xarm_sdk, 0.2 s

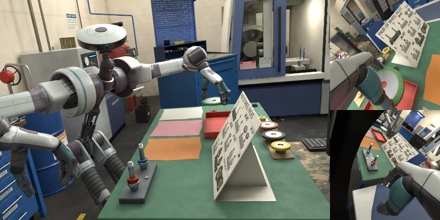R 583 -656 227, 0 -1 -100, 32 95 -1, 58, tips 21 18 154, 30 97 155, 6 97 155. L 598 271 187, 0 0 -100, -98 22 0, 117, tips 22 13 152, 29 -125 155, 6 -122 155. Base. Camera 1184 -946 546, -57 77 -28, 82 57 -11
right.set_servo_cartesian([583.1, -655.6, 226.6, -179.6, 0.1, 161.6])
right.set_gripper_position(417)
right.move_thumb(21.5, 18.3, 153.6)
right.move_index(30.3, 97.3, 154.9)
right.move_middle(5.7, 97.1, 154.8)
left.set_servo_cartesian([598.0, 271.4, 187.3, 180.0, 0.0, -102.6])
left.set_gripper_position(836)
left.move_thumb(21.8, 13.4, 152.0)
left.move_index(29.4, -125.5, 154.9)
left.move_middle(5.7, -122.4, 154.7)
base.move(0.0, 0.0, 0.0)

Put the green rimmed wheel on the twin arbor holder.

right.set_servo_cartesian([582.9, -655.8, 226.6, -179.6, 0.1, 161.6])
right.set_gripper_position(420)
right.move_thumb(21.5, 18.1, 153.7)
right.move_index(30.2, 97.5, 154.9)
left.set_servo_cartesian([577.6, 236.6, 194.6, 180.0, 0.0, -104.6])
left.set_gripper_position(728)
left.move_thumb(21.6, -15.0, 157.2)
left.move_index(27.8, -111.3, 157.9)
left.move_middle(7.2, -107.5, 154.7)
base.move(-0.1, 0.0, 0.0)
